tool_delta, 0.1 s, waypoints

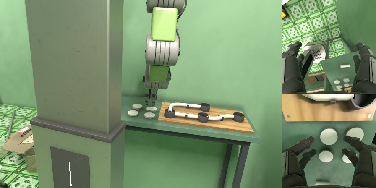R 80 448 1165, 0 100 0, -17 0 -99, 69, tips 18 -43 146, 18 43 146, -18 42 146, -18 -42 146. L -477 286 1259, 0 100 0, 50 0 86, 126, tips 18 74 147, 18 -74 147, -18 -74 147, -18 74 147. Base. Camera 512, 2 34 94, 100 -5 0

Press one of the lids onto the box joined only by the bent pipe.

R500499504500500500499t500502500i500498500m500498500r500502500 L500500500500500501500 B500500500
